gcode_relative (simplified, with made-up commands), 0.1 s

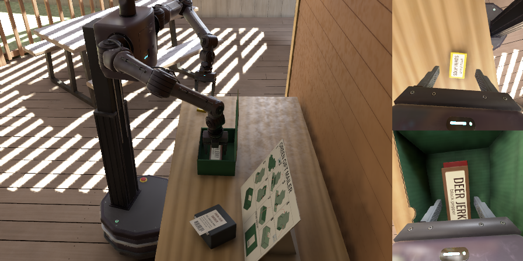R 489 -124 839, -5 22 -97, 98 22 0, 76. L 308 299 898, -2 -22 -97, -100 8 0, 85. Base. Camera 870 -1531 1950, -26 78 -56, 95 31 -2

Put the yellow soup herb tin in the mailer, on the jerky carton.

T1 G91 G1 X-0.7 Y-0.4 Z21.3
